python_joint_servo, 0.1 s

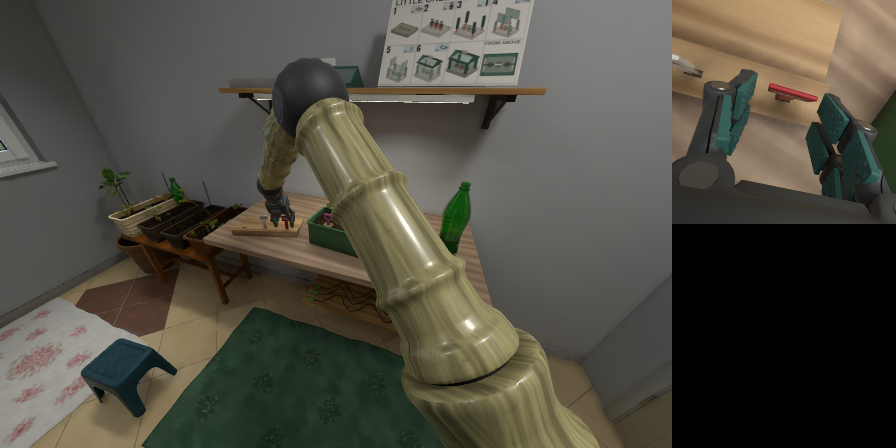R joints 130 -3 0 78 -24 -32 -128, 981 -239 84, 38 -23 -90, -52 -85 0, 58. Torso joints 526. Base. Head -28 31. Camera 130 -42 578, 76 -40 -52, -47 -88 0
arm.servo_j([2.266, -0.058, -0.003, 1.357, -0.412, -0.560, -2.233])
arm.gripper.move(0.058)
torso.move(0.526)
base.move(0.000, 0.000, 0.000)
head.move(-0.487, 0.543)

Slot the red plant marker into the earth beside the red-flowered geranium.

arm.servo_j([2.267, -0.057, -0.003, 1.358, -0.412, -0.561, -2.234])
arm.gripper.move(0.032)
head.move(-0.485, 0.543)
